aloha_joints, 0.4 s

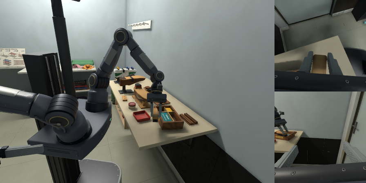R joints -17 -61 -77 108 19 75 68, 174 -481 1091, 91 42 -7, 42 -89 16, 110. L joints -32 37 -26 103 43 46 -108, 461 9 949, 4 -57 -82, -100 -5 -1, 34. Torso joints 503. Base. Camera 418 -653 1358, -10 92 -38, 99 12 5
[-0.562, 0.641, -0.460, 1.800, 0.745, 0.805, -1.878, 0.31, -0.295, -1.059, -1.348, 1.876, 0.326, 1.300, 1.181, 1.00, 0.503, 0.000, 0.000, 0.000]

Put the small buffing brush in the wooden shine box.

[-0.396, 0.711, -0.488, 1.559, 0.783, 0.962, -1.875, 0.19, -0.293, -1.057, -1.345, 1.876, 0.328, 1.301, 1.183, 1.00, 0.502, 0.000, 0.000, 0.000]
